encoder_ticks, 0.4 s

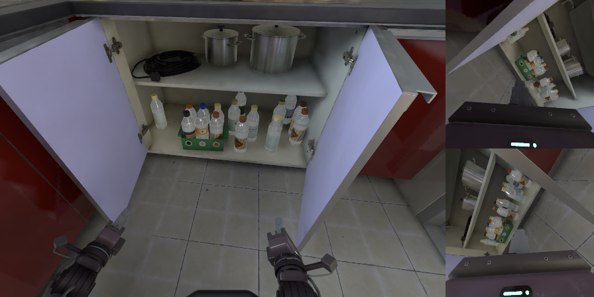R joints -15 39 -59 127 70 -22 -116, 404 -166 316, 94 -9 -32, -32 -51 -80, 0. L joints -44 45 -3 118 18 0 -90, 445 307 295, 96 -13 -24, 12 -60 79, 0. Torso joints 158. Base. Head 0 44. Camera 134 0 874, 72 0 -69, 0 -100 0
1877,2493,1374,3491,2840,1799,726,0,1543,2554,2014,3396,2252,2044,1021,0,158,0,0,2048,2048,2543

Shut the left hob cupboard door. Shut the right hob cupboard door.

1665,2662,1484,3588,2859,1846,744,0,1361,2634,2212,3362,2237,2106,1047,0,158,0,0,2048,2049,2543
